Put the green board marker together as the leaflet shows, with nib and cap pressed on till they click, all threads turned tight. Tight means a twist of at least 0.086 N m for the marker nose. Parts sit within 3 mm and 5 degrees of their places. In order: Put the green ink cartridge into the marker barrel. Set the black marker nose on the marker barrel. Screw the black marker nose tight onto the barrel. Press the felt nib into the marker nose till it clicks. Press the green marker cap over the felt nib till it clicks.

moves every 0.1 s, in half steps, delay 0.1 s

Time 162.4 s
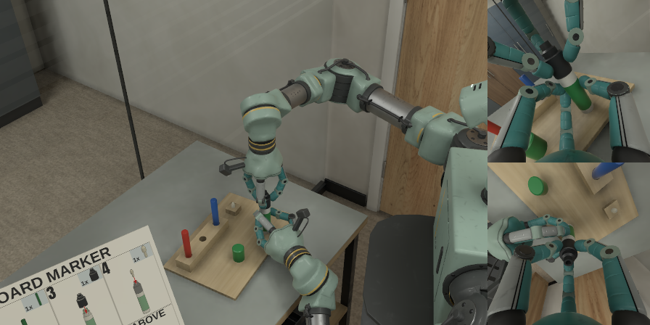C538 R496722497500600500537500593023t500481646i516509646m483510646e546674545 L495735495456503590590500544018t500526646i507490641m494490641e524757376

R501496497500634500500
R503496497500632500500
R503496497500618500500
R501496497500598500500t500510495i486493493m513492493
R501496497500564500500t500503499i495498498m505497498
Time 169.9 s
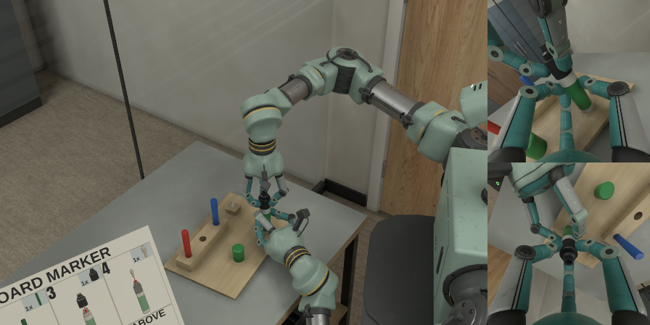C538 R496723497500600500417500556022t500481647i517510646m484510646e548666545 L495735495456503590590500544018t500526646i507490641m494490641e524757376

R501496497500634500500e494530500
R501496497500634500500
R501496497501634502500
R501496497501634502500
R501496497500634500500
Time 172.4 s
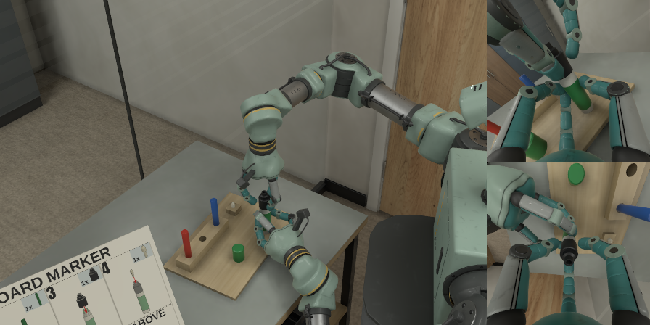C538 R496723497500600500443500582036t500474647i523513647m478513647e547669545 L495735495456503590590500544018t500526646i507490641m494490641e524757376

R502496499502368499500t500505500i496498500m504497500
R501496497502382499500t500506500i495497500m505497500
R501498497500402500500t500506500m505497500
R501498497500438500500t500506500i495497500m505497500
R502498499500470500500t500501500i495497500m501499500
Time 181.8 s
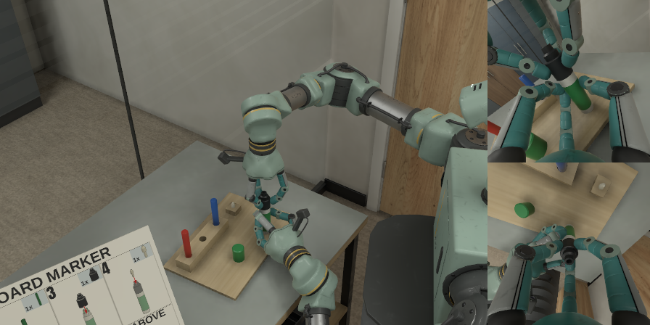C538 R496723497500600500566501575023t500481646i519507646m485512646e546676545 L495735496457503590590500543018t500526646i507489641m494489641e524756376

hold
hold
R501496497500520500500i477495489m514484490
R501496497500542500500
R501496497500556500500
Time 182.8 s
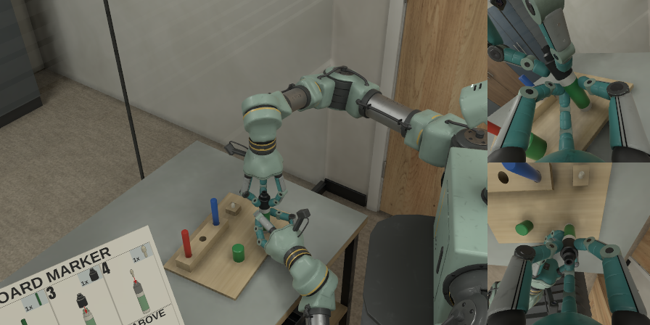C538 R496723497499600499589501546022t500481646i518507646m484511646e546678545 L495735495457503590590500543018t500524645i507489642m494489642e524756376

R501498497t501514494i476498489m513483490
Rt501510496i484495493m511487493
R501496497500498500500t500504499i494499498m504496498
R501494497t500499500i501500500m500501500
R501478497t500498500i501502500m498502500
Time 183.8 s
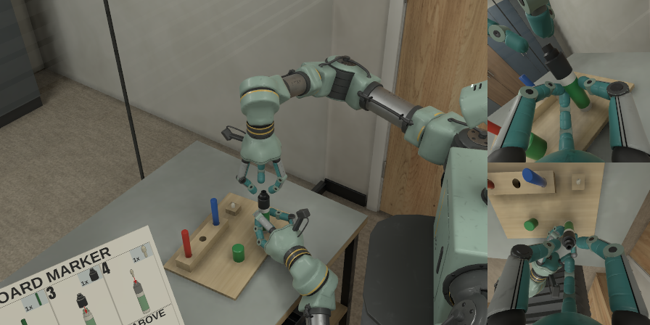C538 R494709499500600500588500547033t500476646i523510646m480513646e546668544 L495735495456503590590500544018t500524645i507489642m494489641e524757376

R449502550i500503500m498500500
R439544558t500499500i500502500
R437578560
R443594556t500499500
R453594544
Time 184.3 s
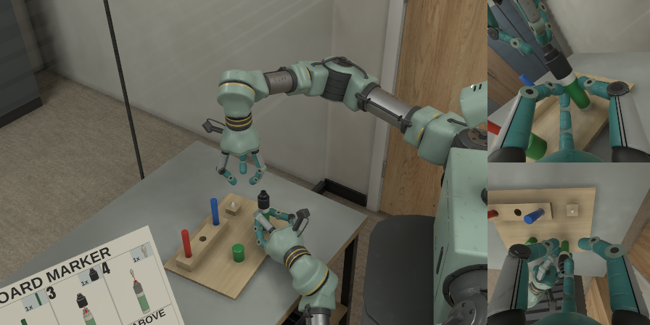C538 R483716510500600500588500547035t500475646i522513646m478513646e544670543 L495735496456503590590500544018t500524645i507489642m494489641e524757376

R465584534
R480564521
R489546512
R497524503
hold
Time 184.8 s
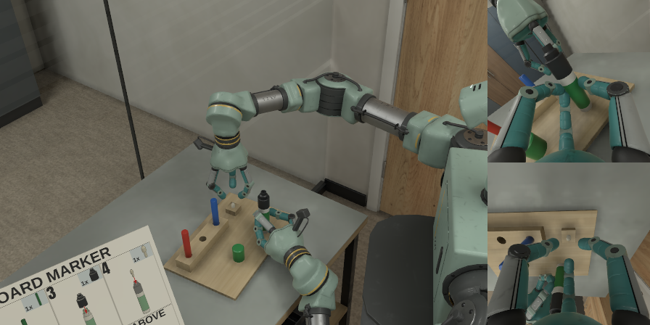C538 R476733517500600500588500547036t500474646i522513646m478513646e542680542 L495735496456503590590500544018t500524645i507489642m494489641e524757376

R501500497502500499500
hold
hold
R501504496t500503500i497499500m503498500
R503512495498500501500t500504500i496498500m504497500 Lt500483493m507512493
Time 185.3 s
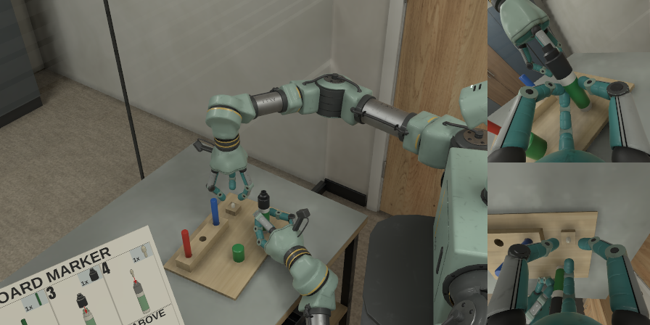C538 R476734517500600501588499547035t500475646i522513646m478513646e542681541 L495735495456503590590500544018t500524645i507489642m494489641e524757376

R503528495t500504500
R503538497t500504500i497498500m504497500
R503538497t500504500i497498500m504498500
R501530497t500504500i497498500m503498500
R501516497t500501499i498499499m502499499
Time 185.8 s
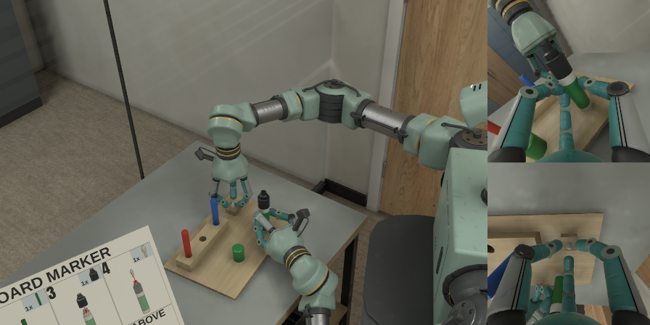C538 R476741516500600500588500547023t500481646i517510646m484510646e542685542 L495735496456503590590500544018t500524646i507489642m494489641e524757376

Rt500505498i493496497m507496497
Rt500501500i499499500m501499500
Rt500504499i495497498m505497498
Rt500501502i499500502m501499502
Rt500502501
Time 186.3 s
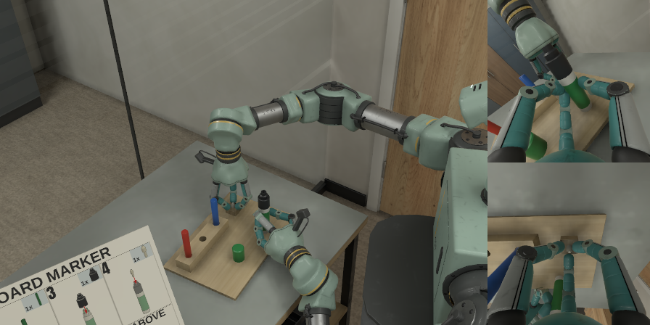C538 R476742516500600500588500547013t500485645i513507645m488507645e542686542 L495735495456503590590500544018t500525646i507489642m494489641e524757376

Rt500502501i499500502m501499502
Rt500504500i497498500m504498500
Rt500505500i496497500m505497500
Rt500504500i496497500m505497500
Rt500501499i497498498m503498498
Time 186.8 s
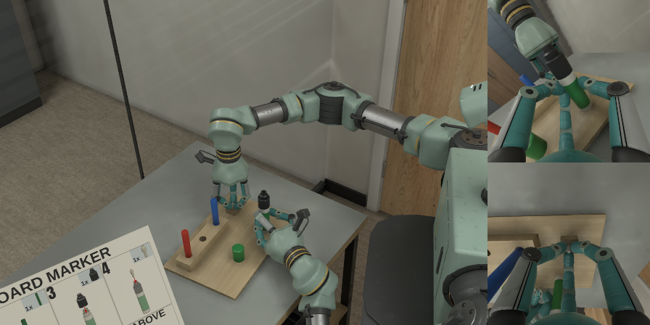C538 R476742516500600500588500547007t500488647i511506647m491505647e542686542 L495735495456503590590500544018t500525646i507489642m494489641e524757376

Rt500505497i492495495m508495495
Rt500509494i487493491m513493491
Rt500511494m513493491
Ri487493492
hold
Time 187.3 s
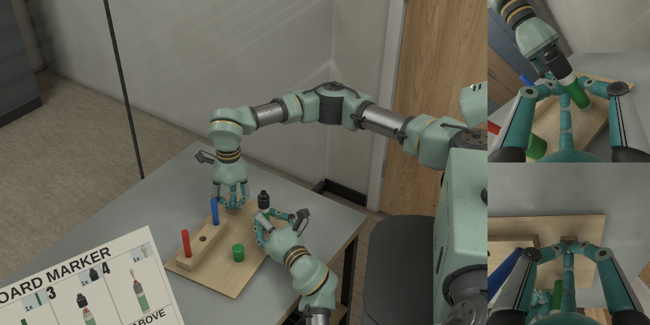C538 R476742516500600500588500547005t500489646i510505646m492504646e542686542 L495735496456503590590500544018t500525646i507489642m494489641e524757376

Rt500509495
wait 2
Rt500505498i494496497m506497497
Rt500500501i499500500m501500500
Rt500498500i501501500m499501500
Rt500497500i502501500m498501500
Rt500496499i503502499m497502499
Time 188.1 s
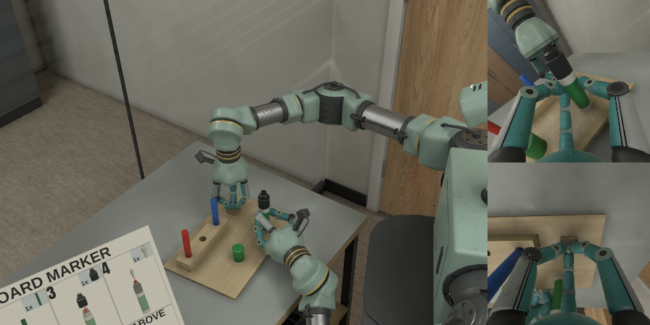C538 R476742516500600500588500547008t500488647i511506647m491505647e542686542 L495735495456503590590500544018t500525646i507489642m494489641e524757376

hold
Rt500499500i502501500m497502500
Rt500499501m497502501
Rt500503501i497498501m503499501
Rt500504501m503498501
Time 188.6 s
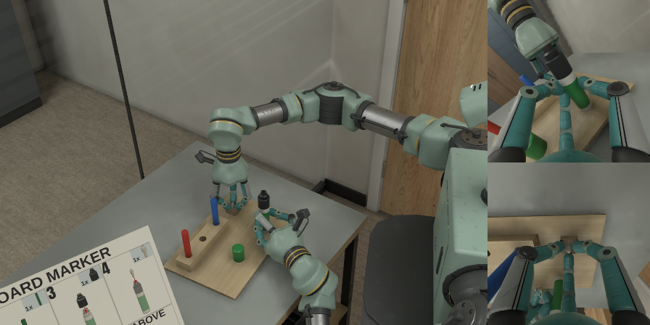C538 R476742516500600500588500547015t500484646i514508646m487508646e542686542 L495735495456503590590500544018t500525646i507489642m494489641e524757376

Rt500505500i496498500m504498500
Rt500506500i495497500m505497500
Rt500504500i495497500m505497500
Rt500503498i497498498m504498498
Rt500506496i491495494m509495494
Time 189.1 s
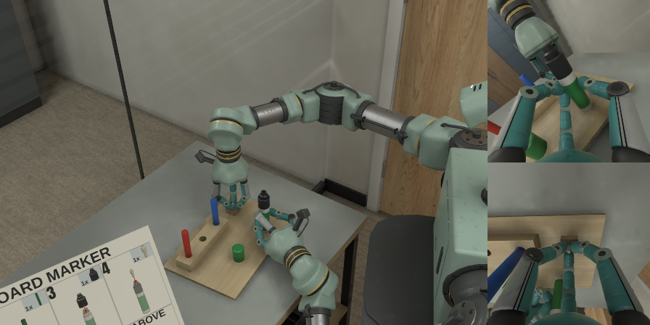C538 R476742516500600500588500547007t500489648i510506648m490506648e542686542 L495735495456503590590500544018t500525646i507489642m494489641e524757376

Rt500511493i487492490m513492490
Ri486492491m514492491
hold
Rm513493492
hold
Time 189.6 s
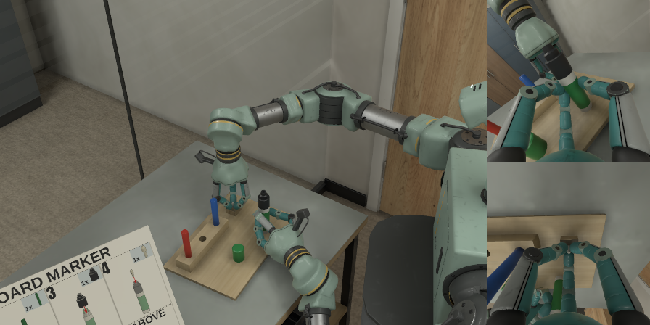C538 R476742516500600500588500547005t500490646i509505646m492505646e542686542 L495735496456503590590500544018t500525646i507489642m494489641e524757376

hold
R501482497 Li494512493m507513492
R501462497
R504438494501492502500
R511420488501482502500
R524404477501472502500
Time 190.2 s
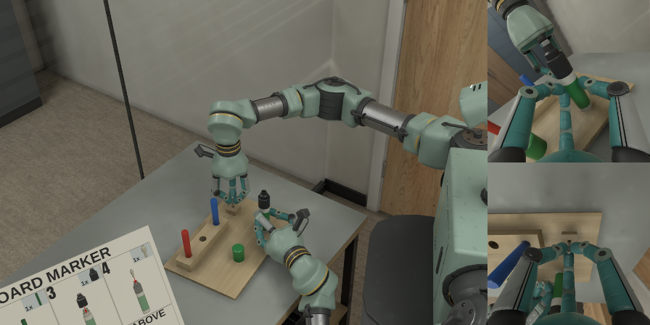C538 R476736516500600500587500549005t500490646i509505646m492505646e542683542 L495735496456503590590500544018t500525646i507489641m494489641e524757376

R536396467500464500500e510442505
R549398457502456499500
R555406449501454502500
R561418442501456502500
R561432442500460500500
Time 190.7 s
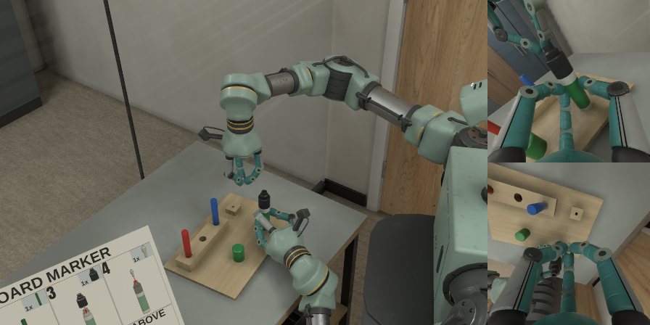C538 R485715508498600500569501572005t500490646i509505646m492505646e545670544 L495735495456503590590500544018t500525646i507489641m494489641e525756376

R558452445500468500500
R550472454500476500500
R534496468500486500500
R519510481
R508512491499496498500
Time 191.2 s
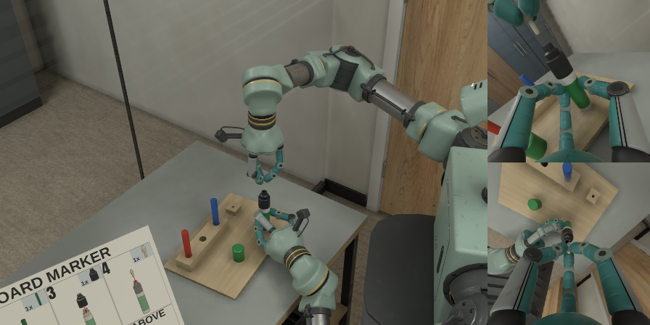C538 R496708499497600500553501585005t500490646i509505646m492505646e548664545 L495735495456503590590500544018t500525646i507489641m494489641e525756376

hold
R501500497
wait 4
R501498497
R501500497
hold
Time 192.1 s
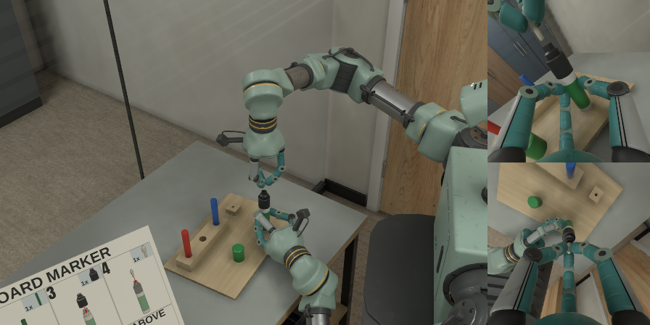C538 R496709498498600500552501585005t500490646i509505646m492505646e547665545 L495735495456503590590500544018t500525646i507489641m494489641e525756376

R501498497
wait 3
R504500499497500499500
R504502499 Lt500482492i494511494m506512493
R504504499497500499500
R501504497
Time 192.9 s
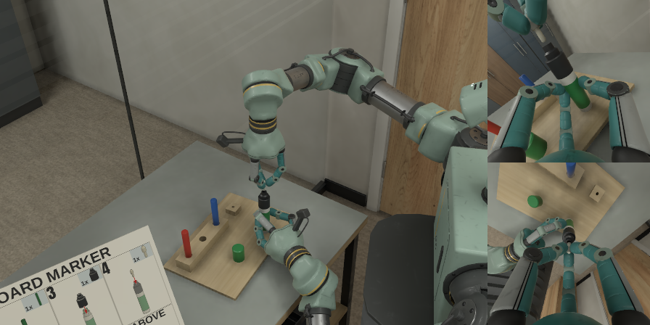C538 R497710498499600499552502585005t500490646i509505646m492505646e548666545 L495735495456503590590500544018t500525646i507489641m494489641e525756376

R501506497
R501508497
R501506497
hold
R501500497
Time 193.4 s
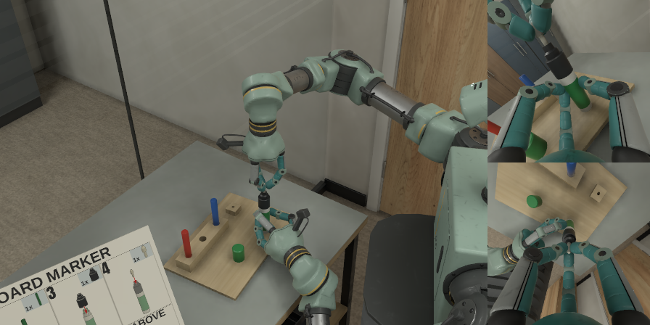C538 R497712498499600498552502585005t500490646i509505646m492505646e548667545 L495735495456503590590500544018t500525646i507489641m494489641e525756376

hold
hold
R501510497499500498500
R501520497
R501530497
R501528497
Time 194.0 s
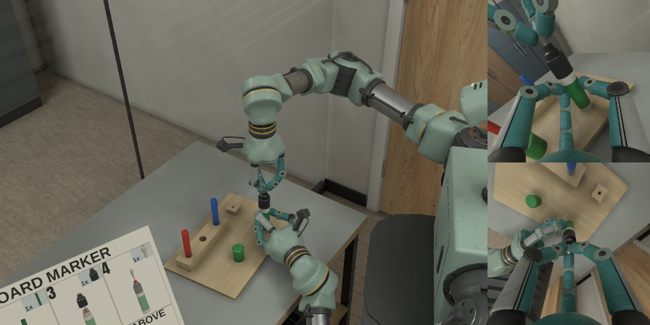C538 R497714498500600498552502585005t500490646i509505646m492505646e547669546 L495735495456503590590500544018t500525646i507489641m494489641e525756376

R502524499
R502522499499500498500
R503514501
R503506501
R504500501
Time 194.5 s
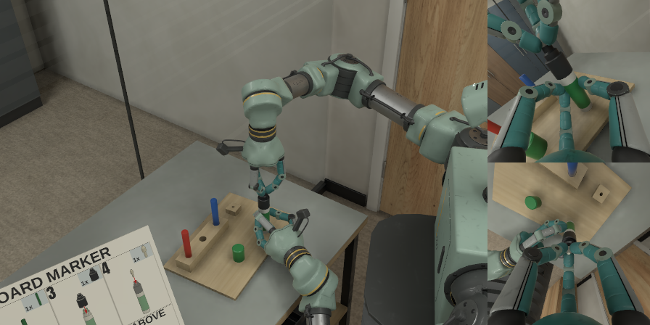C538 R496715498499600498552503585004t500490646i509505646m492505645e547670546 L495735495456503590590500544018t500525646i507489641m494489641e525756376

R504494499
R504492499
R504490499
hold
hold
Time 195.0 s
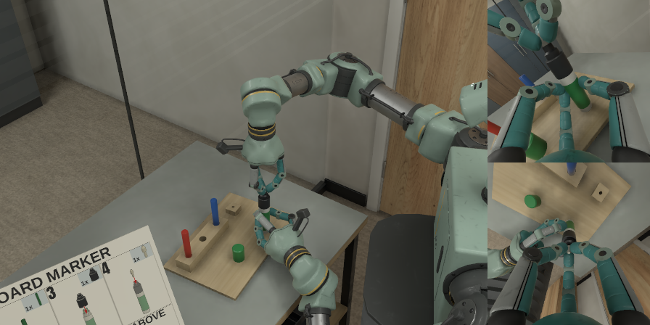C538 R497714498500600497552502585005t500490646i509505646m492505646e548669546 L495735496456503590590500544018t500525646i507489641m494489641e525756376

hold
Rt500508496i490494494m510494494
R501490497t500503499i496498498m503498498
R501476496t500499500i501500500m499500500
R497462490500502500500t500498500i502501500m498501500
R480458471500512500500t500496500i503502500m497502500e469484470
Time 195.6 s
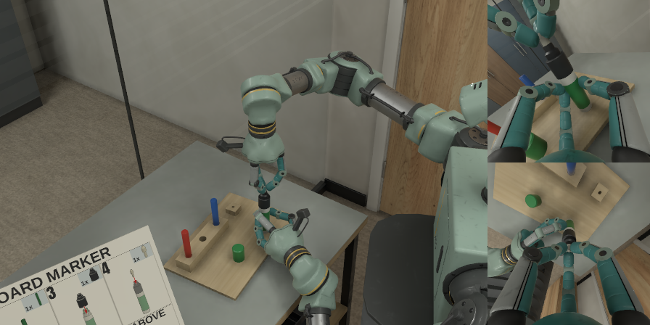C538 R496711498500600497552502585006t500489646i510506646m491505646e547667545 L495735496456503590590500544018t500525646i507489641m494489641e525756376

R464472447502524499500t500489500i510506500m490506500
R443502422502540499500t500485500i513508500m486508500
R435530410502550499500t500487500
R438564413503556501500i507504501m492505501 Li495511495m505513493
R449584426503558501500
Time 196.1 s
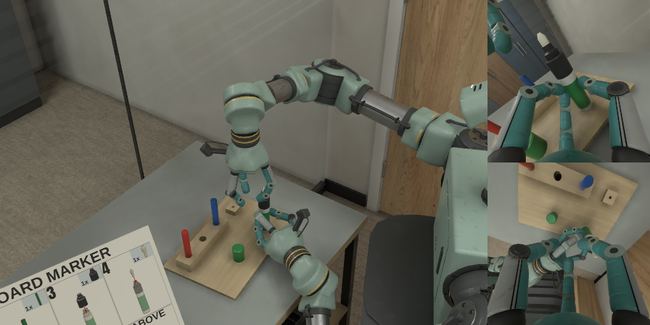C538 R486711485500600498572501570036t500473646i522513646m478513646e537667535 L495735495456503590590500544018t500525646i507489641m494489641e524757376

R466594448503550501500
R479588469502540499500
R491570484502528499500
R498550492501518502500
R501528496
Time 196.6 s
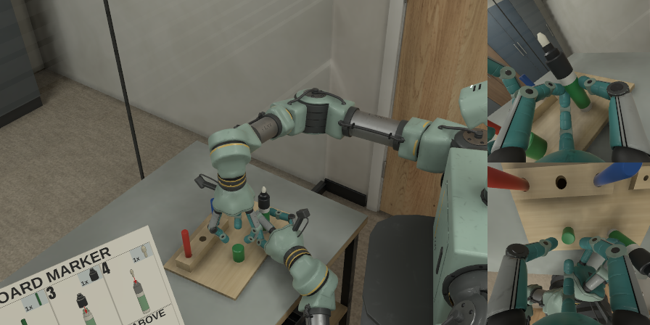C538 R480731476500600500591500542040t500472646i524514647m476514647e528682525 L495735495456503590590500544018t500525646i507489641m494489641e524757376

hold
R502500499500500500500
hold
hold
hold
hold
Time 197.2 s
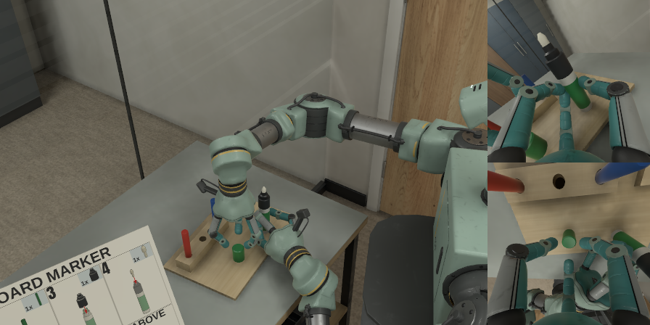C538 R480733476500600500591500541040t500472646i524514647m476514647e528684525 L495735495456503590590500544018t500525646i507489641m494489641e524757376

R501508497
R504520499e499526496
R504534499
R504540499i499499500m501500500
R502536499t500503499i495497498m505497498
R502528499t500502500i499499500m501499500
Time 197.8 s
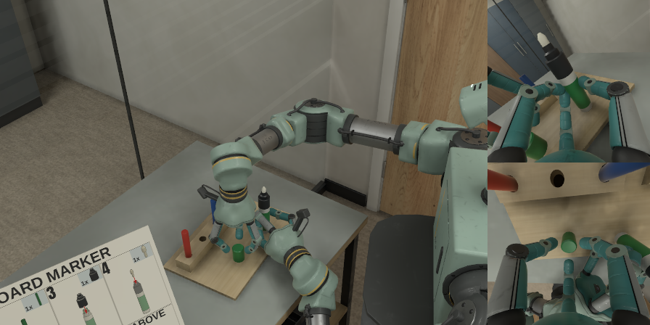C538 R480738476500600500591500541040t500472646i524514647m476514647e528689525 L495735495456503590590500544018t500525646i507489641m494489641e525756376

R501516497t500503500i496498499m504498499
Rt500500501i502501501m499501501
hold
Rt500503500i497499500m502498500 Lt500481492m505513494
R502496499t500505500i496498500m504497500
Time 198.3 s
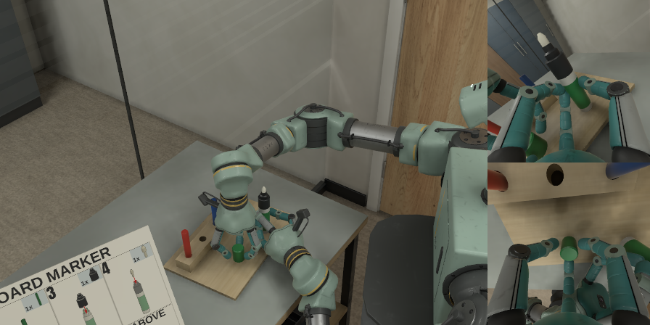C538 R480742476500600500591500541036t500474647i522513647m478513647e529691525 L495735495456503590590500544018t500525646i507489641m494489641e525757376

Rt500505500
Rt500505500i496497500m504498500
Rt500505500i496497500m504498500
Rt500501500i499499500m501500500
Rt500508496i489494494m510494494
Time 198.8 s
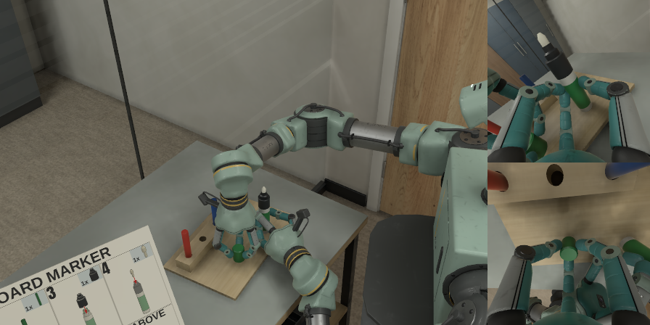C538 R480742476500600500591500541025t500480647i518511647m482511647e529691525 L495735495456503590590500544018t500525646i507489641m494489641e525757376

Rt500516492i480488488m520488488
Rt500521488i474485482m526485482
Rt500520489m524485484
Ri475486484
Rm523485485
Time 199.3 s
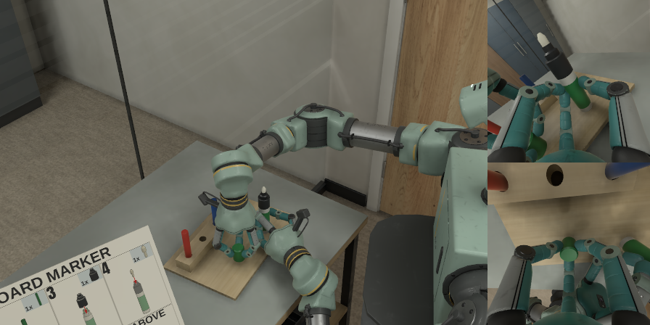C538 R480742476500600500591500541022t500481646i517509646m484510645e529691525 L495735495456503590590500544018t500525646i507489641m494489641e524756376

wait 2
R502478499500498500500
R502454499501492502500
R506420504503482503500
R514396510504472505500
R522380522504462507500
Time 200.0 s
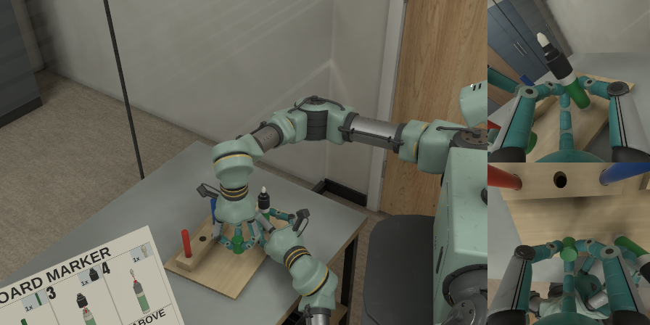C538 R480733476499600501588501547022t500481646i517509646m484510645e529686526 L495735495456503590590500544018t500525646i507489641m494489641e525757376

R532378534504454507500i474487484 Lt500481491i496511496
R543386549504450507500
R551398561505450509500e558432555
R559420571504456507500e569452564
R562442575504462507500e574474566
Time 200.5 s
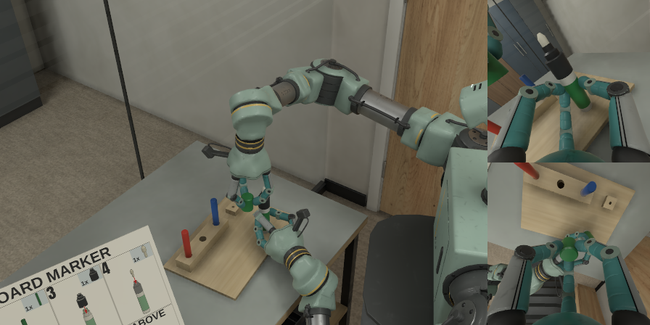C538 R489707488491600503564504577022t500482646i516510646m484510645e540665538 L495735495456503590590500544018t500525646i507489641m494489641e524757376

R554476564502470506500e567492558
R543504547501478504500e553508546
R525524526e531522530
R511528509
R504520501
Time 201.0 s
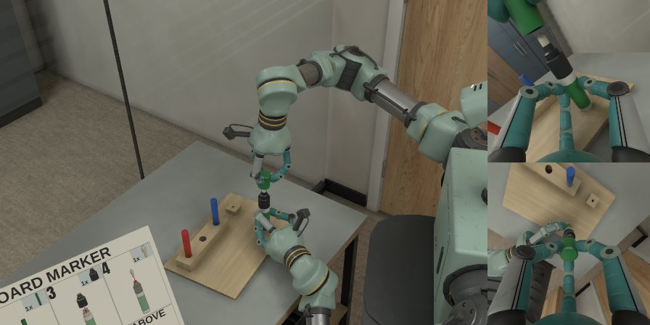C538 R497707498487599502551505586022t500482646i516510646m484510645e550665547 L495735496456503590590500544018t500525646i507489641m494489641e524757376

R501508497
hold
hold
R501498497
R501502497
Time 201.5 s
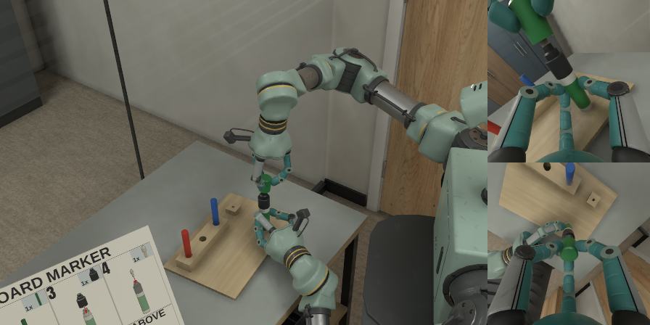C538 R497709498488599502551505586022t500482646i516510646m484510645e550667547 L495735495456503590590500544018t500525646i507489641m494489641e524757376

R501508496501498502500
R501510496
R501512497
R501510497
R501510497
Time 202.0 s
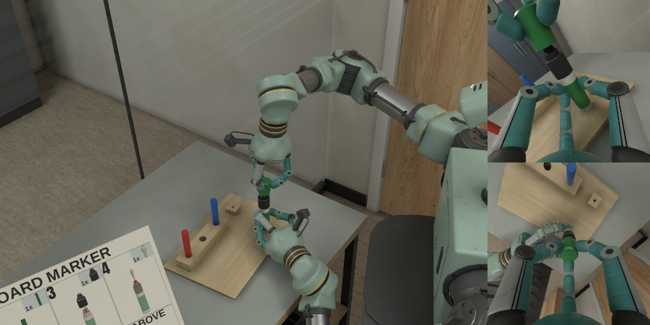C538 R497712498487599502551505586022t500482646i516510646m484510645e550669548 L495735495456503590590500544018t500525646i507489641m494489641e524757376

R499506498
R497504499
R496500499
R497500499
R497500499500500494500
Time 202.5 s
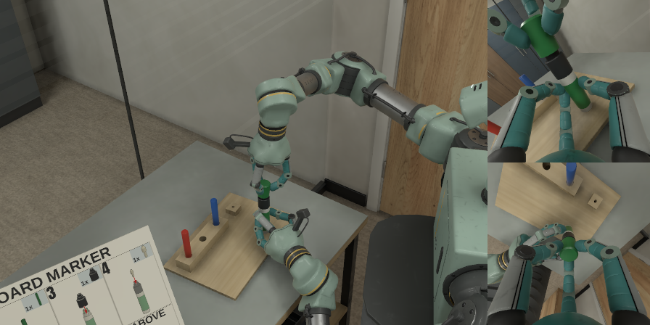C538 R497713498487599502551505586022t500482646i516510646m484510645e550670548 L495735495456503590590500544018t500525646i507489641m494489641e524757376

R497500499498500488500
R497500499497500484500
R497500497496500487500
R499500498497500490500i474487483m522484485
hold
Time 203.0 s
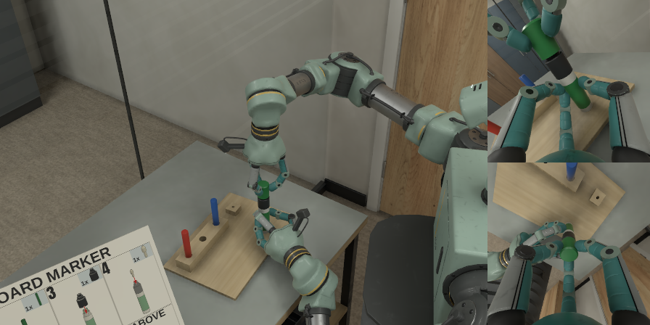C538 R496714498496600500551502586022t500482646i516510646m484510645e548669546 L495735496456503590590500544018t500525646i507489641m494489641e524757376

hold
hold
R503504497502500499500
R501512497501500497500
R501520497
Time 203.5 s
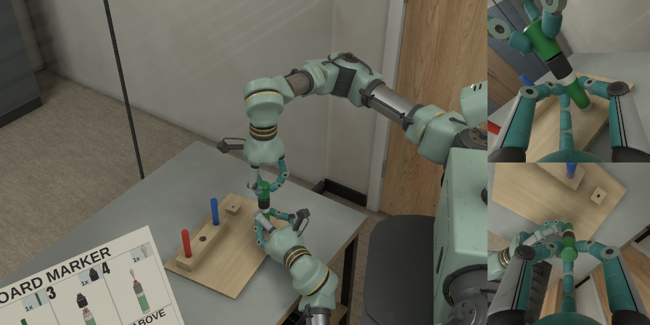C538 R496715498497600500551501586021t500482646i516510645m483509645e547669546 L495735495456503590590500544018t500525646i507489641m494489641e524757376

R501522497
Ri476487485m524486485
hold
R502512499i477485485m525487485
R502506499
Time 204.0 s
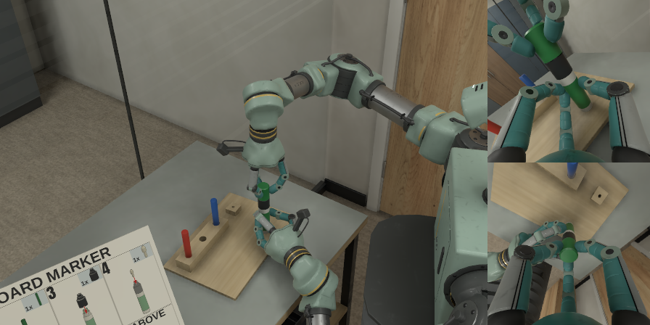C538 R496715498497600500551502586021t500482645i516510645m484509645e547670545 L495735495456503590590500544018t500525646i507489641m494489641e524757376

R502500499
R504494499
R504492499
R504490499
Ri475486484m524485484
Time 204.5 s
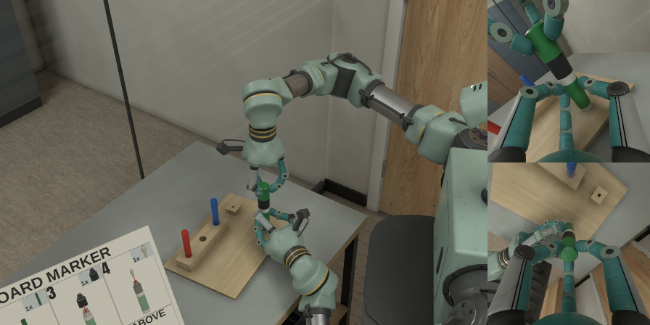C538 R496715498498600500551501586022t500482645i516510645m484510645e547669545 L495735496456503590590500544018t500525646i507489642m494489641e524757376

hold
hold
hold
R501496497 L501500497500498500500t500485494i496506497m505507496
R501500497 Lt500495498i499503499m501503499
R499500496502500499500 Lt500501500i501500500m499500500
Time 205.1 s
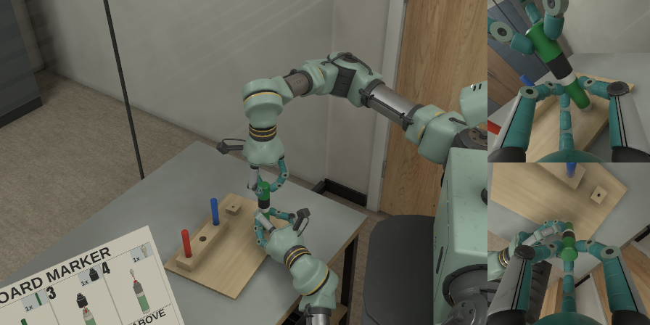C538 R496714498498600500551501586022t500482645i516510646m484509645e547669545 L495735496456503590590500544018t500524646i507489642m494488641e525757377

R499500496 Lt500503500i502499500m498499500
R499498496503500497500 Lt500503500i503499500m497499500
R499498496 Lt500504500i504498500m496498500
L501492497t500509500i516494503m484495503
Rt500514493i481489489m519488489 L503488495t500507501i517495504m482495505
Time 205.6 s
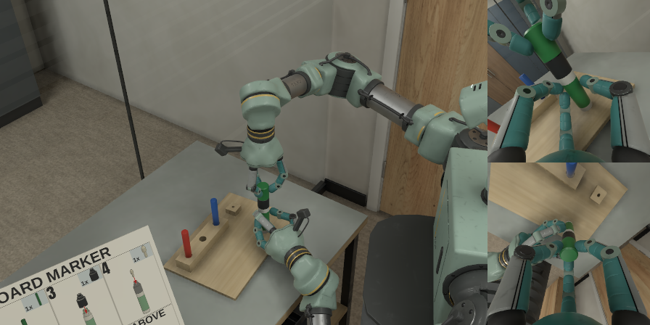C538 R496715498500600501551499586021t500482645i516510645m484509645e546668544 L495735495455503589590500545029t500531646i513486642m488486642e525757377

Rt500505498i493496497m507496497 L508488485t500504501i516496504m483496504
R501498497500498500500t500499500i501500500m499500500 L513488468498502501500
Rt500498500i502501500m498501500 L519484450491504497500i505500501m494499501
R501496496t500497500i502502500m497501500 L523476436480508492500m497500501e448462450
R503484497t500496500i503502500m497502500 L523472436461506483500e419436470
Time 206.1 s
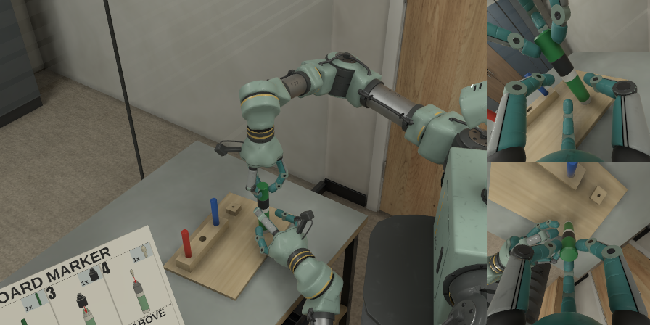C538 R496715498500600501550499586027t500479646i519511646m481511646e546668544 L498733488457508590590500543052t500535647i529483646m471482646e522755371

R503468497501500502500t500493500i506504500m494504500 L521472441447506479500i501500501e403414500
R508450498504502511500 L519472450443504481500e414416526
R511438496506502525500t500496501m496502501 L519476454446502484500i501500500e440436541
R516438497510502543500i502501501m498501501 L517478461460502488500e463456535
R517444494514500556500 L515482468474500492500e475468521
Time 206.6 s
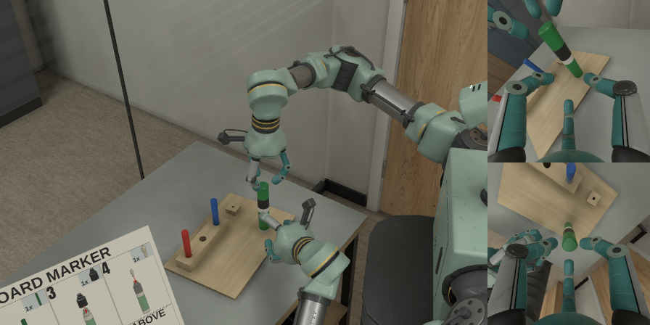C538 R496705498487599504551503586041t500471647i524515646m475514646e549663546 L502729477463546581592503540053t500535647i530483647m470483647e506741374

R517454494516500562500 L508488479
R515458493516500562500
R513462494514500556500 L501496496
R513464496512500549500
R511466496509500535500
